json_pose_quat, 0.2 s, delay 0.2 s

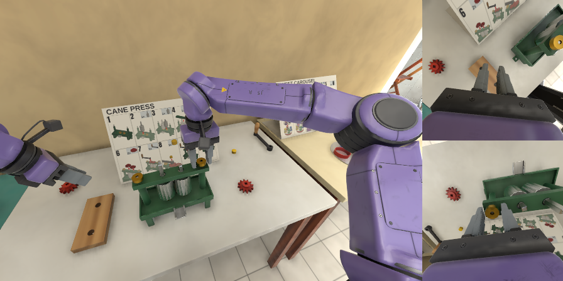R 483 -117 190, 0 0 -100, -3 100 0, 38. L 534 214 182, 27 -37 -89, -80 -60 1, 22. Base. Camera 132 -28 539, 75 -26 -60, -33 -95 0
{"right": {"position": [0.483, -0.117, 0.190], "rotation": [0.000, 0.015, -1.000, -0.002], "gripper": 0.038}, "left": {"position": [0.534, 0.214, 0.182], "rotation": [0.108, 0.869, -0.435, 0.209], "gripper": 0.022}, "base": [0.000, 0.000, 0.000]}

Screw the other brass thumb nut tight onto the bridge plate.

{"right": {"position": [0.483, -0.117, 0.191], "rotation": [0.001, 0.037, -0.999, -0.002], "gripper": 0.000}}
